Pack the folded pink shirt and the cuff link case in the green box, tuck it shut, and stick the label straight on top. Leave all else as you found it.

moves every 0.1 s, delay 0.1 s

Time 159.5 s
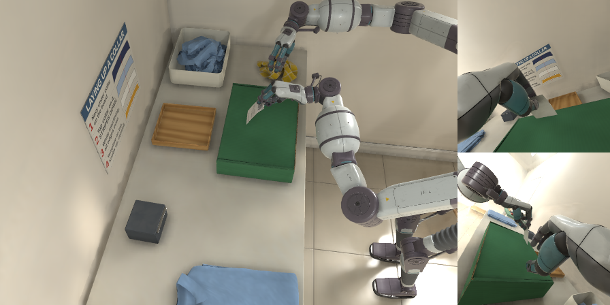C553 R556772568473582450456444430040t521528653i530588655m506588654e689737606 L536769516429570507570570512000t522451652i526437653m509444578e612770403

R488507484509500495500 L498517502504504500500
R483510478512499493500 L497520502504505501500e504507491
R480512474515499491500 L500521501e504506492
R479513472516500491500 L503519499501501501500e505507495
R479513472517500491500 L508517499501500502500e507508496
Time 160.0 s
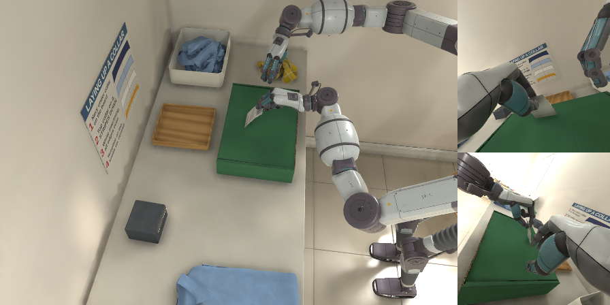C553 R548778557486594469451467420040t521528653i530588655m506589654e676734602 L536779518429569514570570512000t522451652i526437653m509444578e614774399

R480514472517499491500 L512516498501500503500
R480512474516500492500 L513514498501500503500
R481512476515500492500 L512516498500500503500
R486509482511500494500 L511517498500500503500
R491504488507500497500 L509516499500500503500
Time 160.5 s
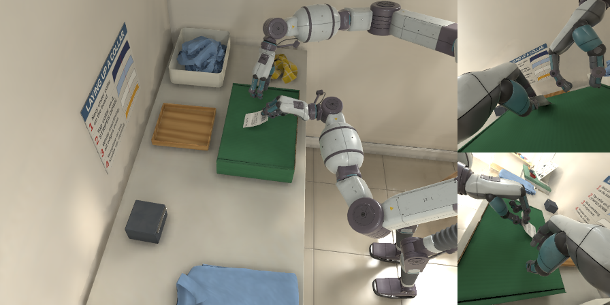C553 R539785545502600495449497414040t521528653i530588655m506589654e657730594 L542787516425565515566574512000t522451652i526437653m509444578e619779397

R497502495503500499500 L507514500500500502500e504505498
L505509500501500502500e501502499
hold
L500501500500500500500
Lt506480492
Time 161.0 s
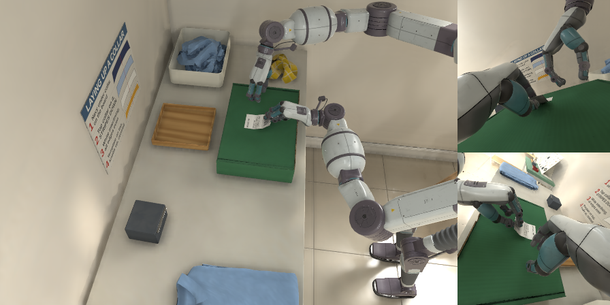C553 R538786544503600498449500414040t521528653i530588655m506589654e656730593 L544791516423563515564576513000t522451652i526437653m509444578e620780397

hold
hold
hold
R499501492501500499500
R497502482502500499500
R495503473502500499500
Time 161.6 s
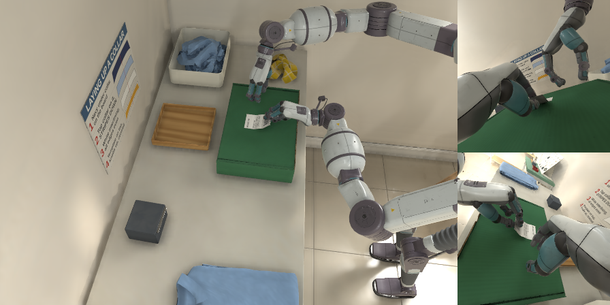C553 R538786542503600499449501414040t521528653i530588655m506589654e654730592 L544791516424563515564575513000t522451652i526437653m509444578e620780397

R494503469502500499500
R495504468503500498500
R496505469503500498500
R496506476
R497509484501500500500
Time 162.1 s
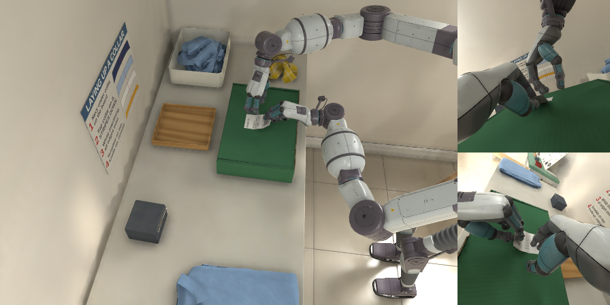C553 R535789526506600504449506414040t521528653i530588655m506589654e647731586 L544792516424563515564575513000t523451652i526437653m509444578e620780397

R499512492
R500513497
R500511499
R500509499
R500507499
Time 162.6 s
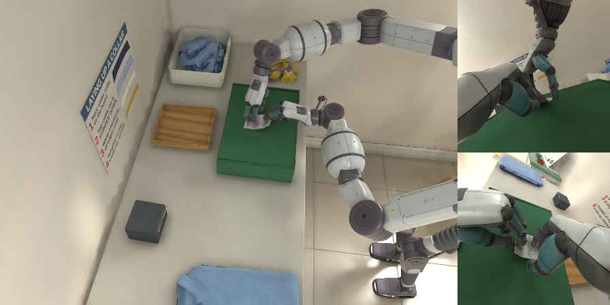C553 R534793523506600504449506414040t521528653i530587654m506589654e646733584 L544792516424563515564575513000t522451652i526437653m509444578e620780397

hold
hold
Ri500503501
R501506501 Lt505485494i502516493
R501509501i500504501 L498498500t502495498i501505498
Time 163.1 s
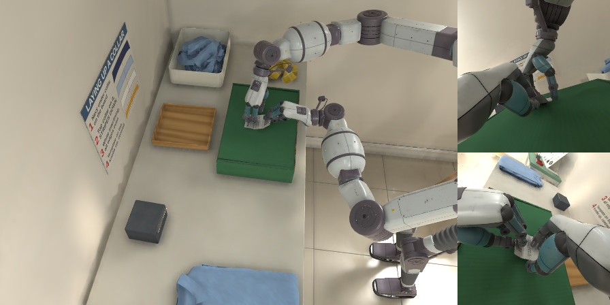C553 R534794523506600503449506414039t521528653i530586654m506589654e646733584 L544792516424563515564575513000t522451652i526437653m509444578e620780397

R500512501 L495497500t501500500i501500500
R500512501i500505501 L495497500t501500500i500499500
L496497500t500499500
Ri499507502 L497497500
L497497500t501497499i500499500
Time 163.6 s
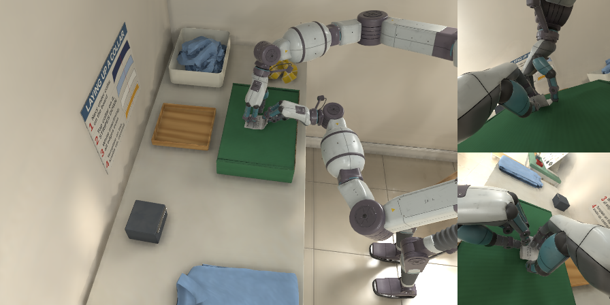C553 R534794523505600502449505414038t521528653i530585654m506588654e646734584 L543790516424563515564575513000t522457653i525435654m509444578e619780397

Ri499508502 L497498500t501500498i500494500m500500501
L497498500t501504498i499487500m500500502
Ri500509502 L497499500t500505499i498486501m500502509
Lt500503499i498491501m500502510
Ri500510502 Lt501501500i499497501m500500506
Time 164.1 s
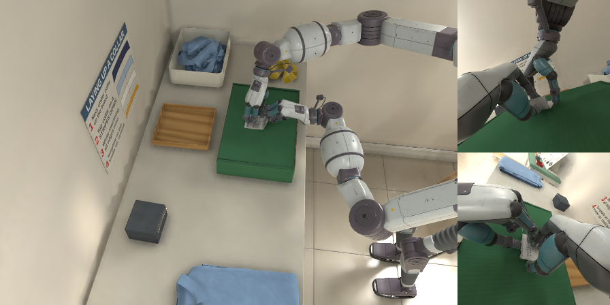C553 R534794523505600502449505414039t521528653i530586654m506588654e646734584 L542790516423563515564576513011t521465653i524422654m509445584e619779397

Lm500499504
R500511501502500499500i499511502 L500500500500500499500t502497500m500500503
L500500501499500495500m500500503
L500500501499500491500t502495499m500500503
Ri500512502 L500500501499501490500t502495499
